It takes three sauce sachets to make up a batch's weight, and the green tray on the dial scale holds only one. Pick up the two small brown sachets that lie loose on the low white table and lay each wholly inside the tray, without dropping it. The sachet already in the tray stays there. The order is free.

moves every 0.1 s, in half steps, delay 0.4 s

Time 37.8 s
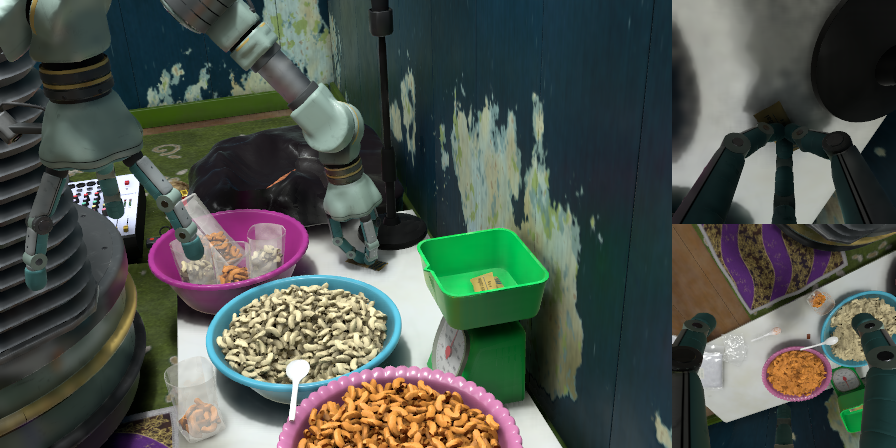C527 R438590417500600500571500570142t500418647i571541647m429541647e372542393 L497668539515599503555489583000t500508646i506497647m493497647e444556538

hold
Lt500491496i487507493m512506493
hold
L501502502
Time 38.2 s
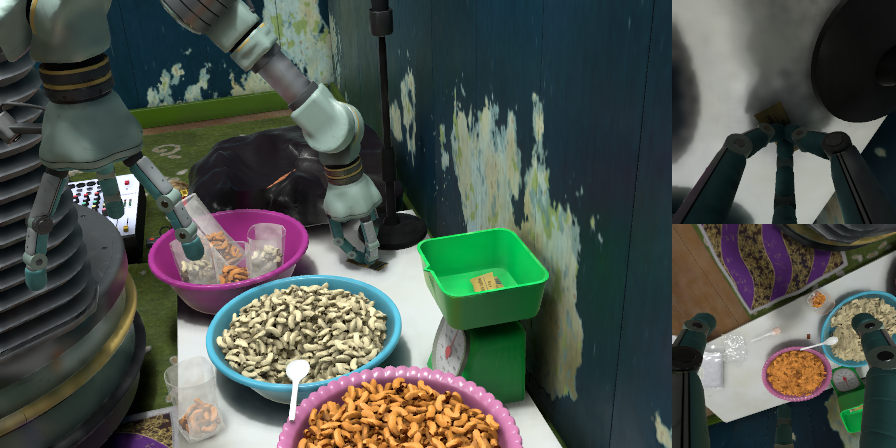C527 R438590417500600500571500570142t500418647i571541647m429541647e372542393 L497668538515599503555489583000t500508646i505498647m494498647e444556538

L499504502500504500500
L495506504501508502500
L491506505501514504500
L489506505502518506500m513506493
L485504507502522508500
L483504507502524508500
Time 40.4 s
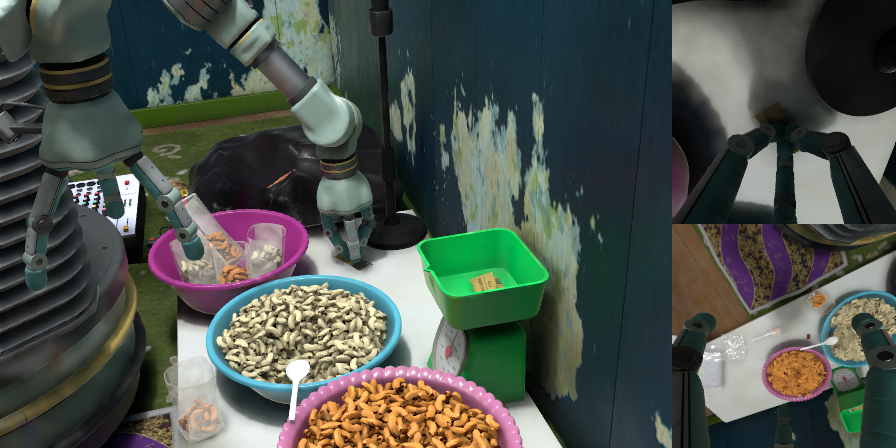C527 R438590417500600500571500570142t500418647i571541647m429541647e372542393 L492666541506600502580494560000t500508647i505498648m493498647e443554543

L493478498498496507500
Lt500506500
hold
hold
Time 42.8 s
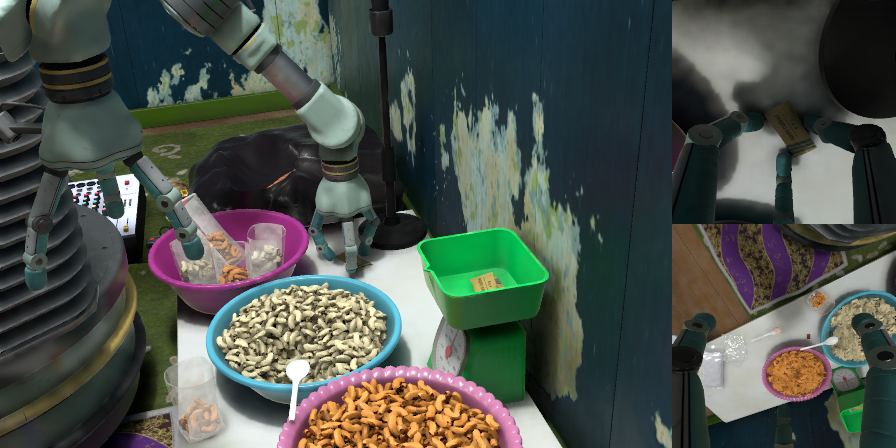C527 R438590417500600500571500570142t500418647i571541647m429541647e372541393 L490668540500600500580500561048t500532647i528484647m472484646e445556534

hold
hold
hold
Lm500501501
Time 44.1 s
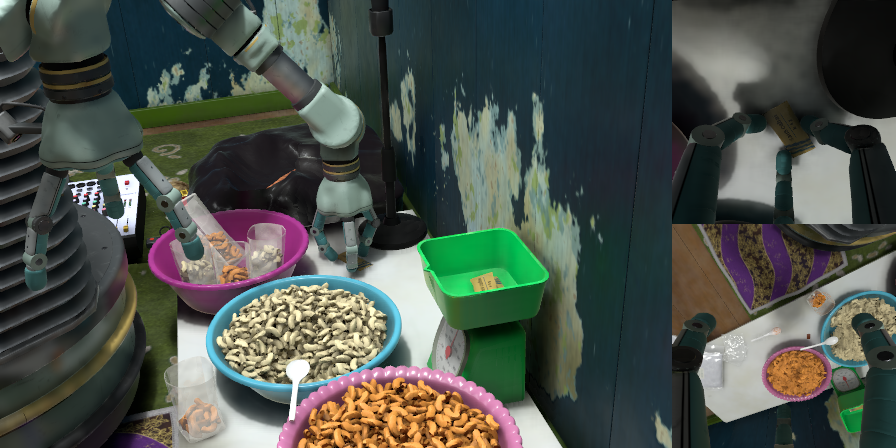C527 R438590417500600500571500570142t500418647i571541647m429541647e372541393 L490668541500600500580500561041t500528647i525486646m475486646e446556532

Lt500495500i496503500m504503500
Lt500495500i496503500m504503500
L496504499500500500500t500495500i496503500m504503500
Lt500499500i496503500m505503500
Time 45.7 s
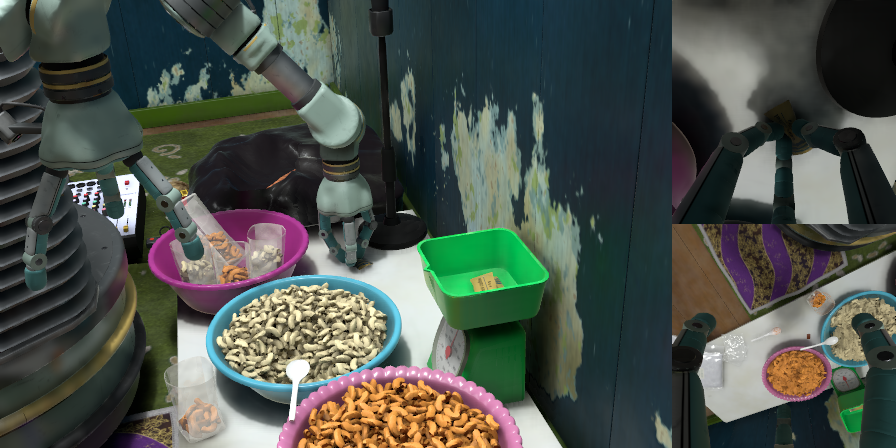C527 R438590417500600500571500570142t500418647i571541647m429541647e372541393 L490668540501600500580499561007t500518647i507496647m493496647e445556534

L498504501t500491497i487507492m513507492
hold
hold
hold
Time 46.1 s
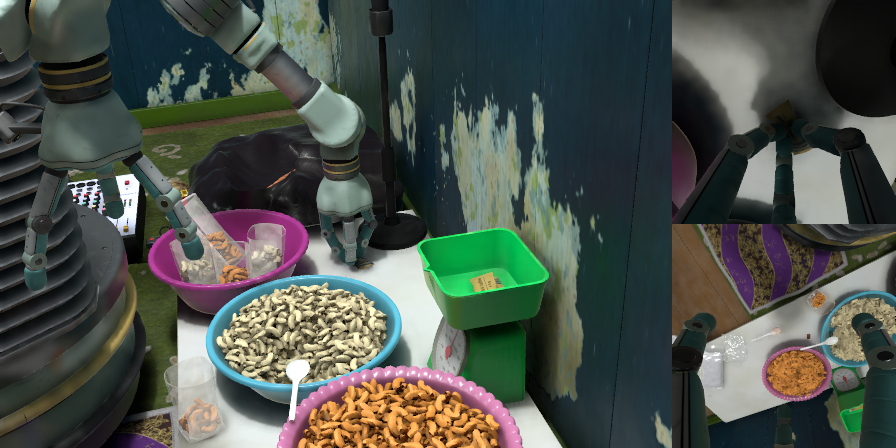C527 R438590417500600500571500570142t500418647i571541647m429541647e372541393 L490668540501600500580499561003t500517646i506498648m494498648e445556534

Lt500493497
hold
hold
L502492501
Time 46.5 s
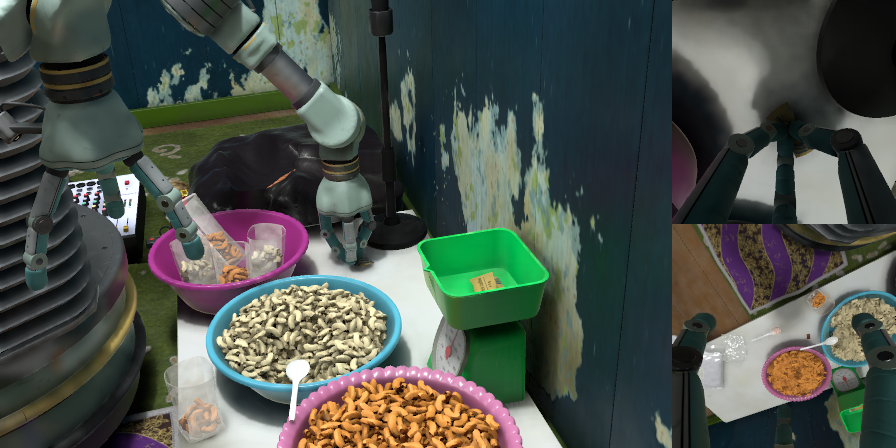C527 R438590417500600500571500570142t500418647i571541647m429541647e372541393 L490668540501600500580499561001t500515646i506499647m495499647e445556535

L502482499
L502464501
L498450501
L498430501
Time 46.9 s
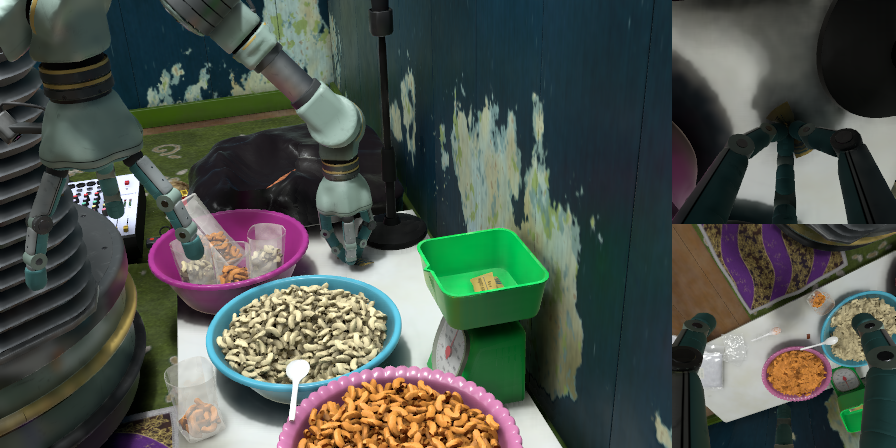C527 R438590417500600500571500570142t500418647i571541647m429541647e372541393 L490668541501600500580499561001t500515646i505499648m494499648e445556535

L498416499
L497398497
L500384492
L504378474499506498500
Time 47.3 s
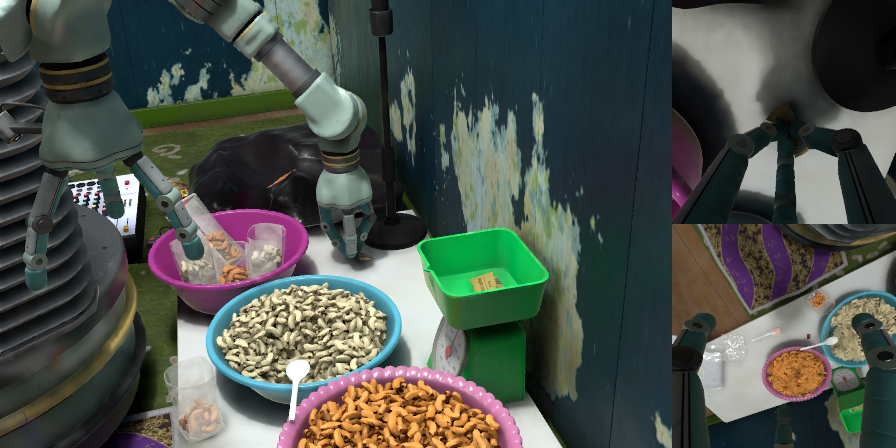C527 R438590417500600500571500570142t500418647i571541647m429541647e372541393 L491662541501600501579499561001t500515646i506499648m495499648e444550550

L513380448500510494500
L522398416501516489500
L531418394502520485500i487506492
L536436378501524483500
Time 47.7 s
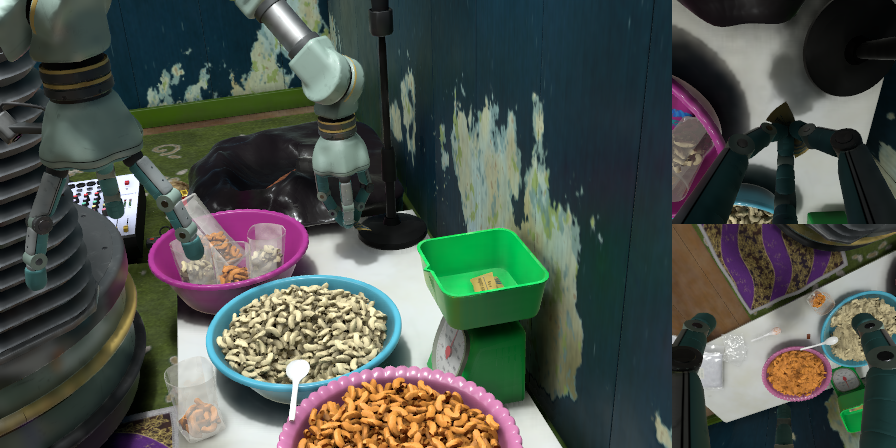C527 R438590417500600500571500570142t500418647i571541647m429541647e372542393 L490648541501600501580499561001t500515646i505499647m494499648e446539562

L539442375501524483500
L541446373501524483500m514505492
L541446373501524483500
L540446371502526480500
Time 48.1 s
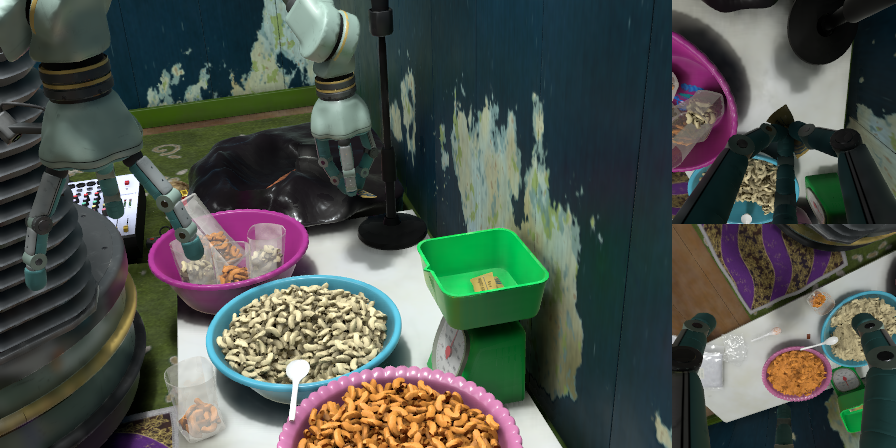C527 R438590417500600500571500570142t500418647i571541647m429541647e372542393 L494629527507600501584493553001t500514646i505498648m494499648e452527565

L540446371502526480500
L541446373502526480500
L543448372500524481500
L546458375501522483500
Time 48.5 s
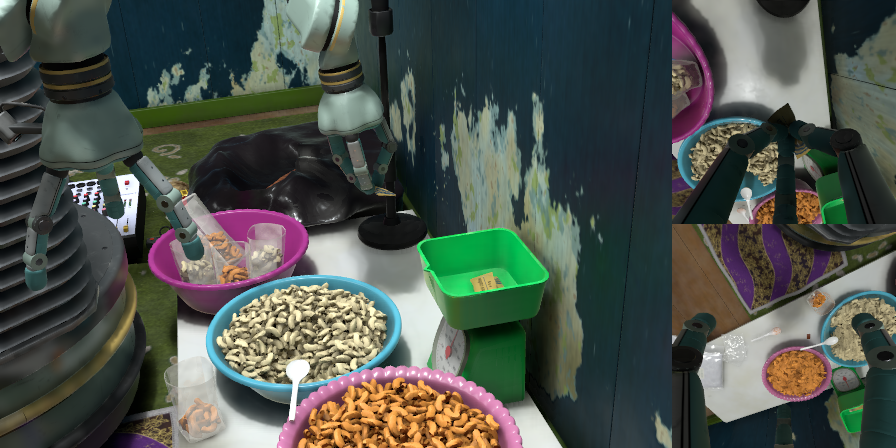C527 R438590417500600500571500570142t500418647i571541647m429541647e372542393 L502620506517599501590484541001t500516647i505499647m494500647e456532557

L548472377502518485500t500492496
L552488388503514489500
L551502401501510491500
L548512418
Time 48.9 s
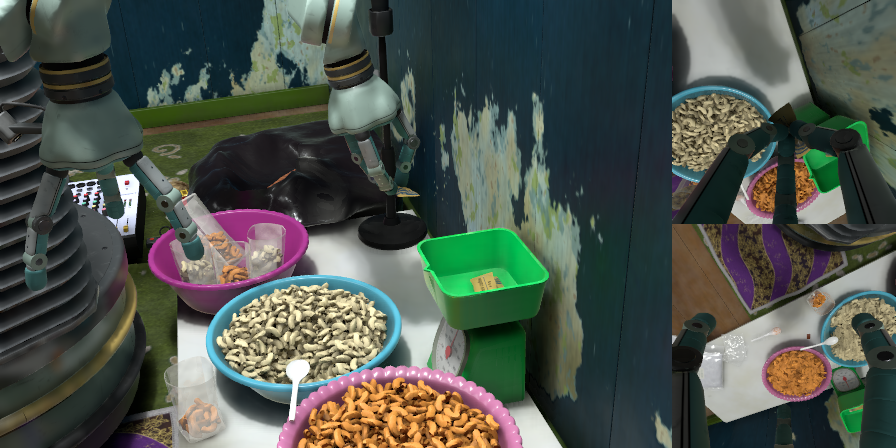C527 R438590417500600500571500570142t500418647i571541647m429541647e372541393 L508612488526596499592475529002t500516647i505499647m494500647e459535547

L540518433499504496500
L532518448
L524516463
L514510479
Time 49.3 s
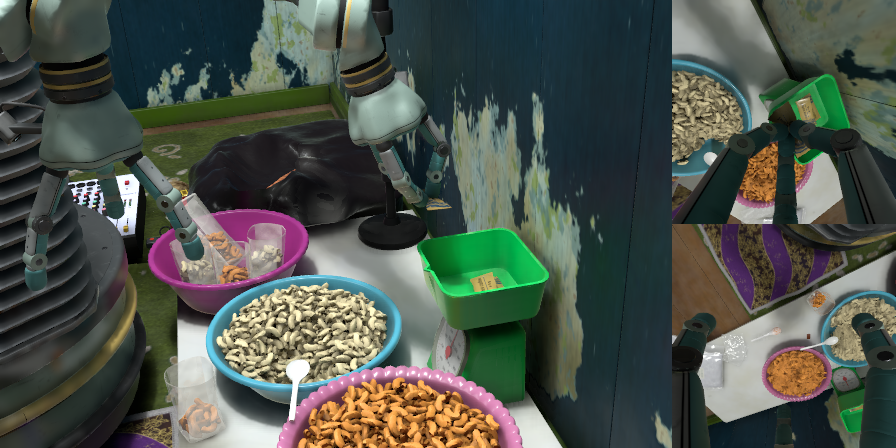C527 R438590417500600500571500570142t500418647i571541647m429541647e372541393 L516609469533594497593468520002t500516647i505499647m494500647e462540530

hold
L501502498
hold
hold
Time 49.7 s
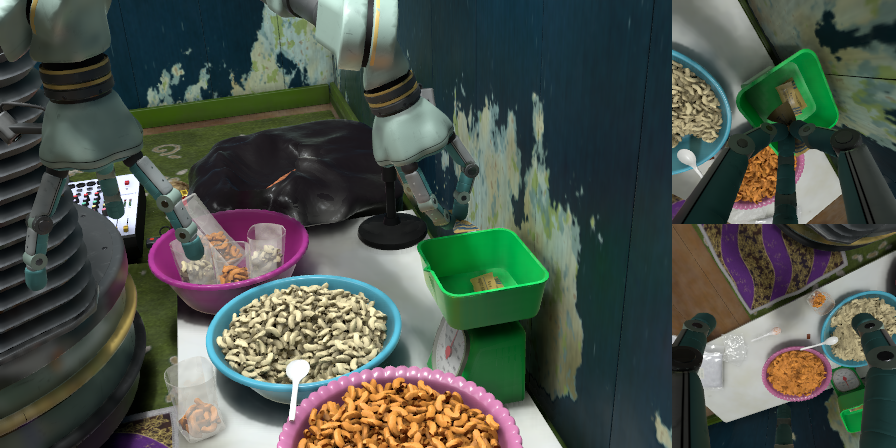C527 R438590417500600500571500570142t500418647i571541647m429541647e372541393 L523612459534594497593467519002t500516647i505499647m494500647e463542518

hold
hold
hold
L496500501
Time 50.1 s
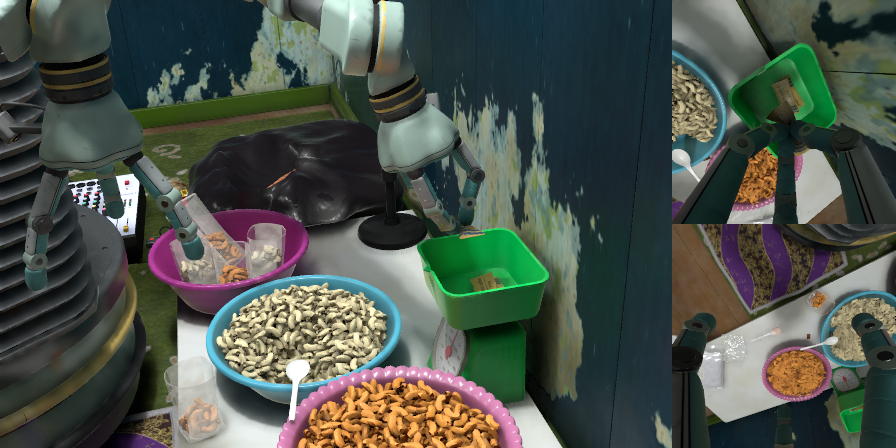C527 R438590417500600500571500570142t500418647i571541647m429541647e372541393 L524612458534594496593467519002t500516647i505499647m494500647e463542516

hold
hold
hold
hold
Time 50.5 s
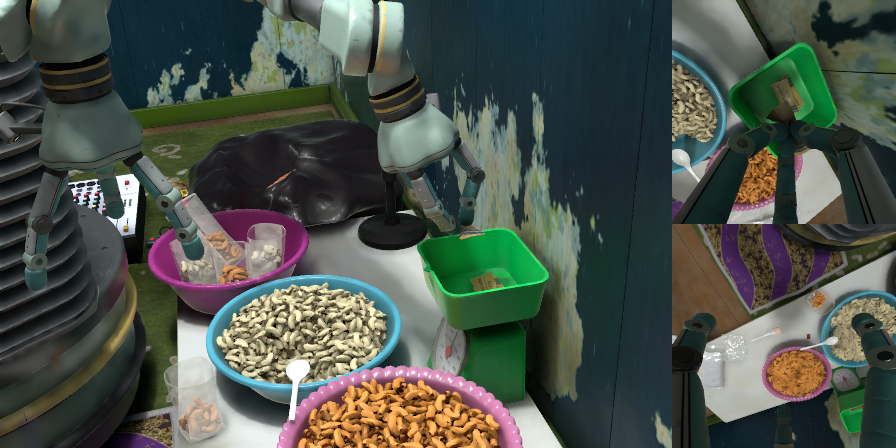C527 R438590417500600500571500570142t500418647i571541647m429541647e372541393 L524612458534594496593467519002t500516647i505499647m494500647e463542516

hold
hold
hold
L504514499
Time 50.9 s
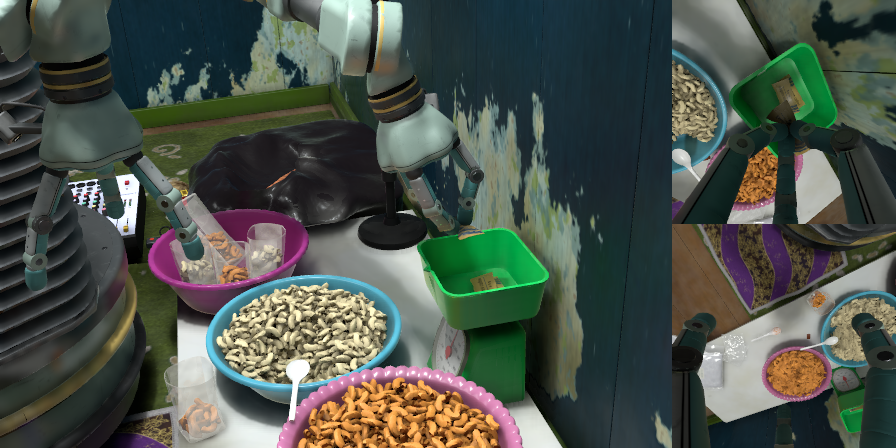C527 R438590417500600500571500570142t500418647i571541647m429541647e372541393 L523612458534594496593467519002t500516647i505499647m494500647e463542516

L510530499
L516550497
L522560497
L524566497
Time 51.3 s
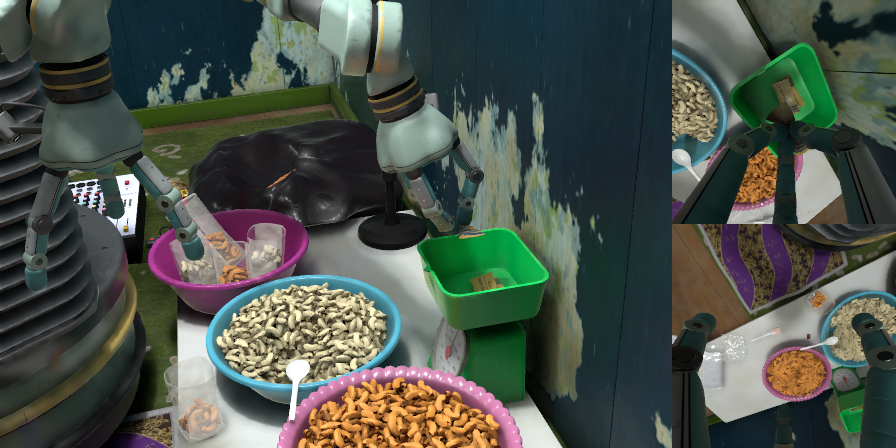C527 R438590417500600500571500570142t500418647i571541647m429541647e372541393 L523612458534594496593467519001t500515646i505499647m494499648e463542516

L524566497
L520562498
L518552499
L515540500
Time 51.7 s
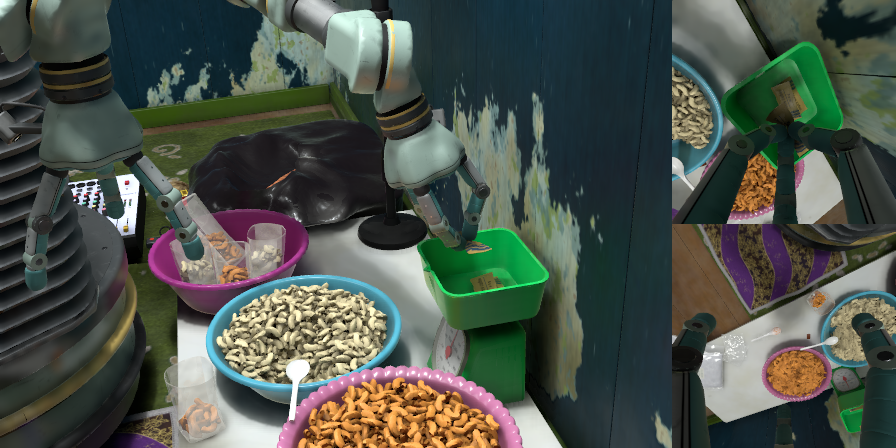C527 R438590417500600500571500570142t500418647i571541647m429541647e372541393 L526619458534594496593467519001t500514646i504498647m493499648e462543511

L510528499
L504516501
hold
hold
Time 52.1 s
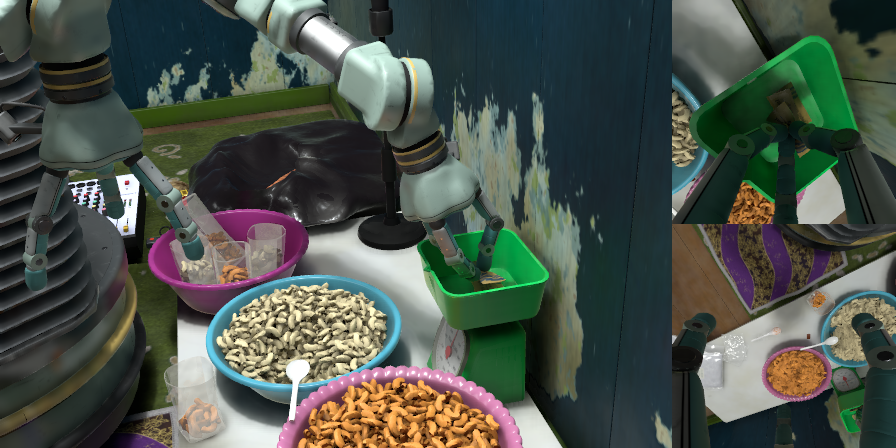C527 R438590417500600500571500570142t500418647i571541647m429541647e372541393 L529629457534594496593468519001t500515646i504499647m493500648e461544500

hold
hold
Li488506493
Lt500494497i492504494m511503493
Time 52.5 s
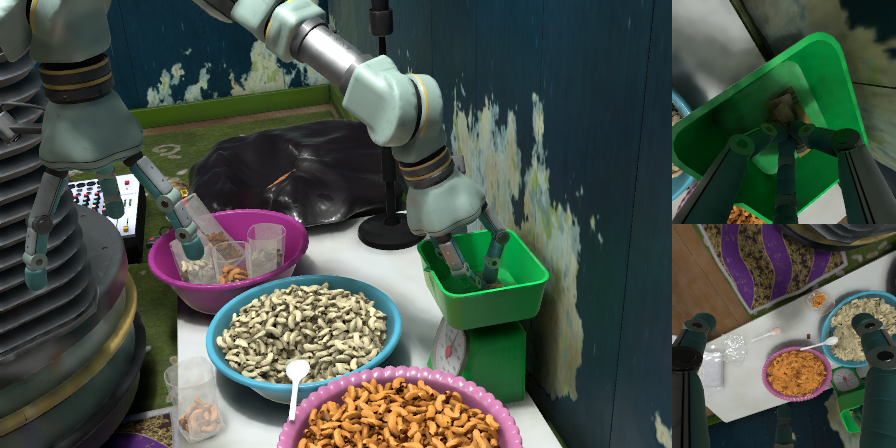C527 R438590417500600500571500570142t500418647i571541647m429541647e372541393 L531633457534594496593467519001t500515646i504499647m493500648e460543493

Lt500500499i502498498m501497497
Lt500505500i512493499m491492498
Lt500507501i514492500m489491499
hold
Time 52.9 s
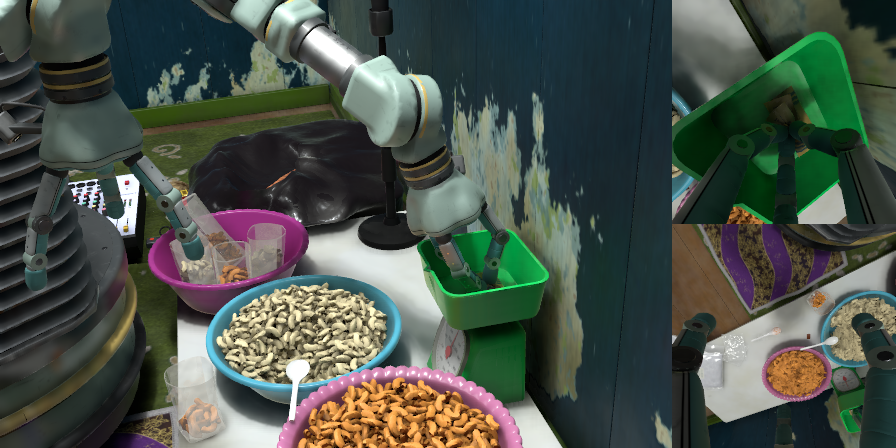C527 R438590417500600500571500570142t500418647i571541647m429541647e372541393 L531633457534594496593467519001t500515646i504498647m493500648e460543493

Li506496501
hold
hold
hold
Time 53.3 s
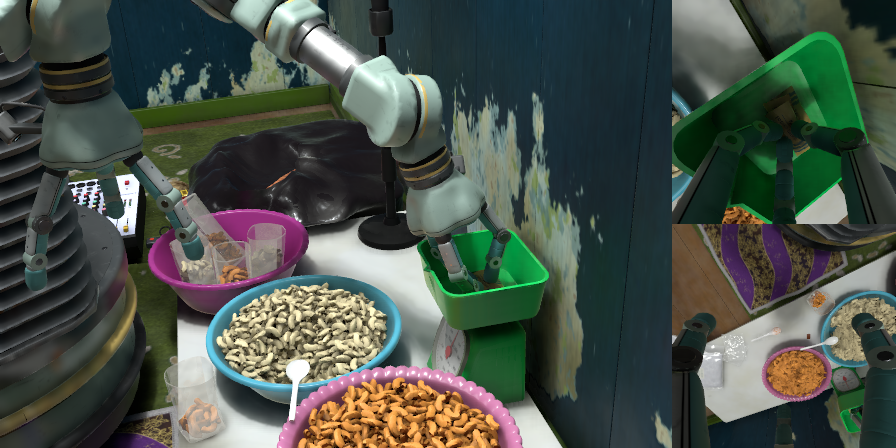C527 R438590417500600500571500570142t500418647i571541647m429541647e372541393 L531633457534594496593467519018t500520646i514492646m486492646e460543493

hold
L494484500
L488468502
L480446502
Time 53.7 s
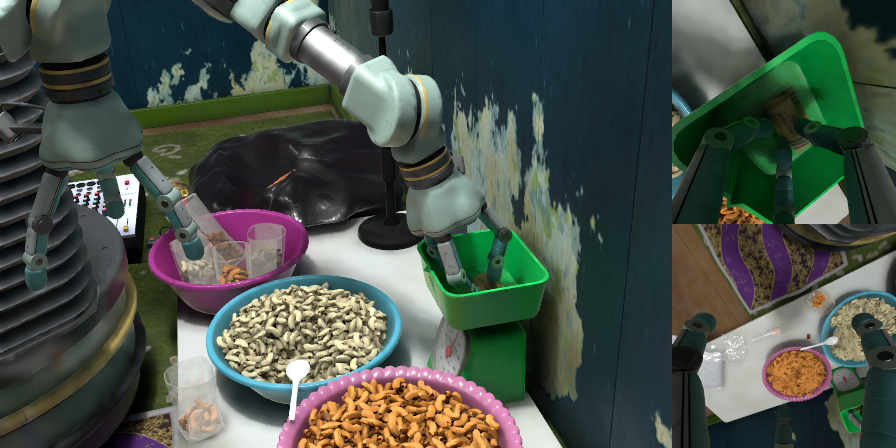C527 R438590417500600500571500570142t500418647i571541647m429541647e372541393 L531633457534594496593467519025t500521646i517490647m482490646e460543493

L474430504t500504500i504498500m496498500
L466414504t500507500i507496500m494496500
L461404503t500504500i504498500m497498500
L454402499t500510500i509495500m491495500
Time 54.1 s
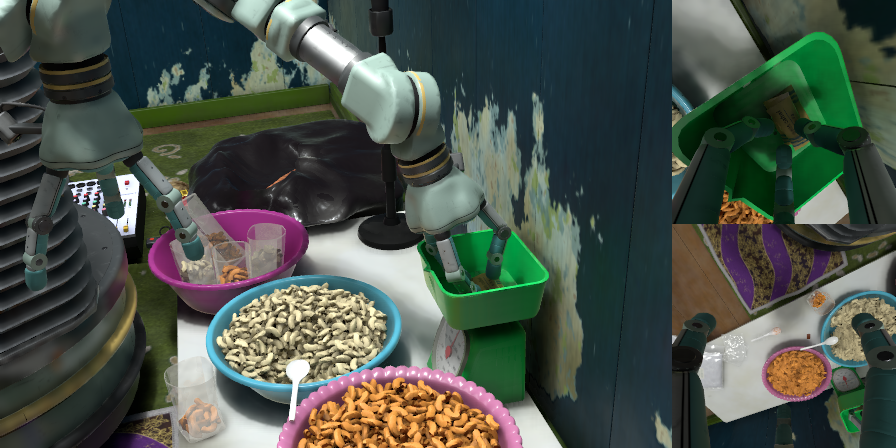C527 R438590417500600500571500570142t500418647i571541647m429541647e372541393 L530630457534594496593467519025t500521646i517490647m482490646e461544501

L446408495t500512500i511494500m489494500
L444424494
L445438492
L456456493
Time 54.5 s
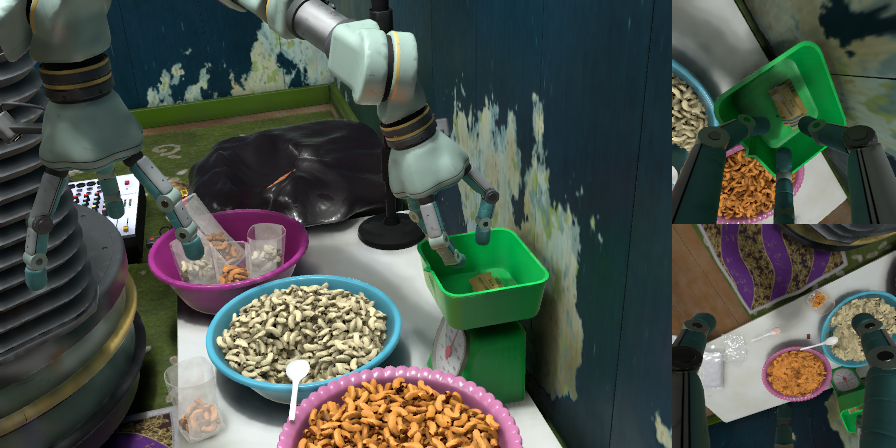C527 R438590417500600500571500570142t500418647i571541647m429541647e372541393 L525616458534594496592467519036t500526646i522487647m478487646e463543515

L465470494
L478482496
hold
hold
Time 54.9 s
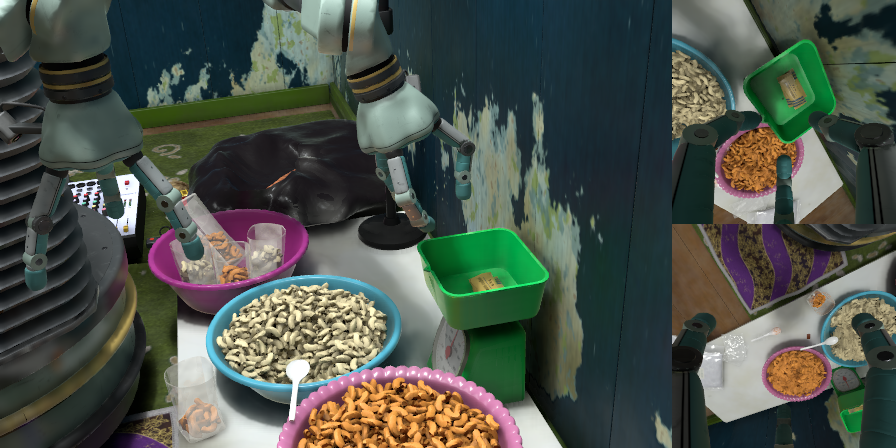C527 R438590417500600500571500570142t500418647i571541647m429541647e372541393 L516604457534594496592467519059t500538647i532481647m467481646e463541522

hold
hold
hold
hold
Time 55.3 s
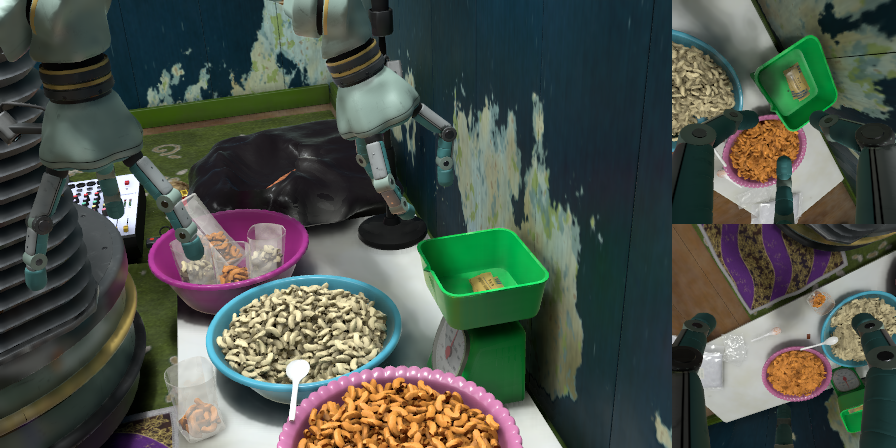C527 R438590417500600500571500570142t500418647i571541647m429541647e372541393 L513601456534594496593467519060t500538647i533481647m467481646e463541523

hold
hold
hold
hold
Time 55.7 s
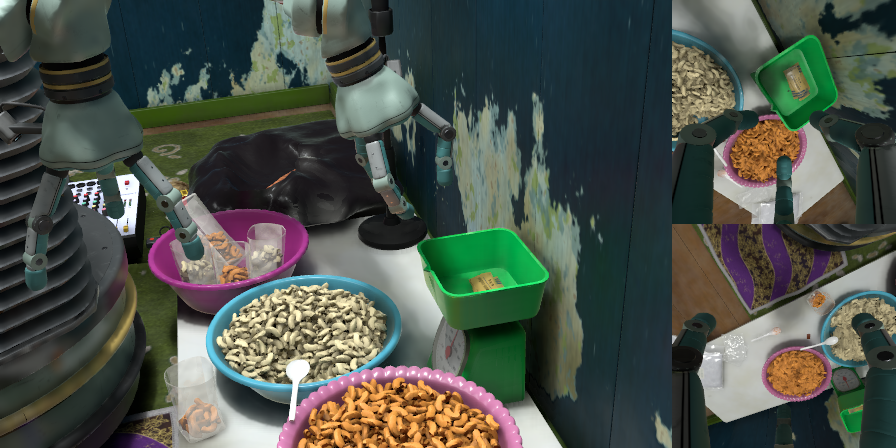C527 R438590417500600500571500570142t500418647i571541647m429541647e372541393 L512601456534594496593467519060t500538647i533481647m467481646e464540523

hold
hold
hold
hold
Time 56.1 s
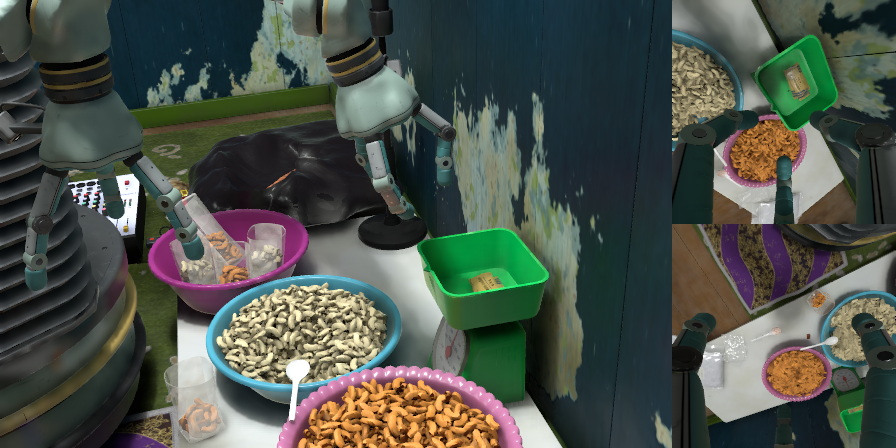C527 R438590417500600500571500570142t500418647i571541647m429541647e372541393 L513601456534594496593467519060t500538647i533481647m467481646e464540523

done
